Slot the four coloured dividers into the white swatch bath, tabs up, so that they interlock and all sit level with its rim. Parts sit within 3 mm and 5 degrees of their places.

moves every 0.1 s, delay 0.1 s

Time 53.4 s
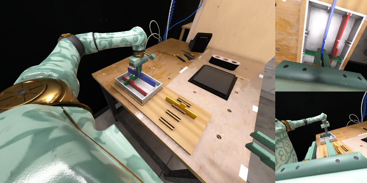C548 R569559265438499579579501562030e612545151 L503595370503600497429500429004e434540346 E546548

L499506501
L499509500501500501500
L499512499502500502500
L500514499502500503500e504500501
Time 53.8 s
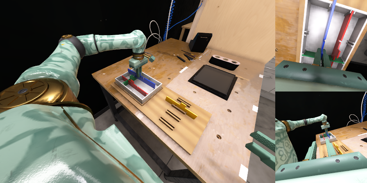C548 R569559265438499579579501562030e612545151 L503599371502600498429500429004e435541346 E546548

L501514499502500502500
L500511499
L500509499
L500505500
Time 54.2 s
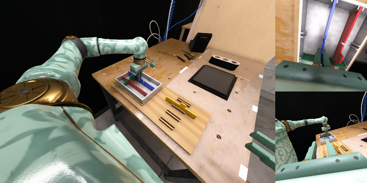C548 R569559265438498579579501562030e612545151 L503605370500600500429500429004e436542346 E546548

L500502500
hold
hold
L500501499500500500526
hold
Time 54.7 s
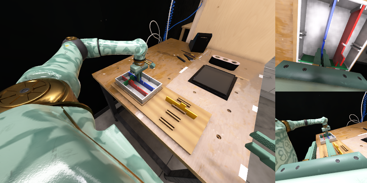C548 R569559265438498579579501562030e612545151 L503606371500600500429500429004e436542346 E546548

hold
hold
L499496500
L499490500
